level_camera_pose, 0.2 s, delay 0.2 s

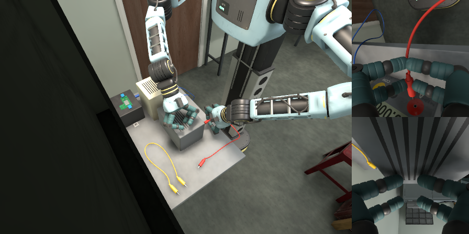R 11 544 348, 34 78 -53, 84 1 54, 16, tips 18 -16 108, 19 16 108, -19 17 109, -19 -17 109. L 126 631 444, -29 84 46, 31 53 -79, 0, tips 19 1 107, 19 -9 109, -19 -11 109, -19 10 108. Base. Camera 662, -3 81 59, 100 4 0
R503636337534578447584501554016t500500500i500500500m500500500r500500500 L531658361471584546531553421000t500500500i500500500m500500500r500500500 B500500500

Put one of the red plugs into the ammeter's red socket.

R503639337535577447584500555033t500492507i500509506 L527658358470584546531554422000t500490489i500513490m500520483r500481483
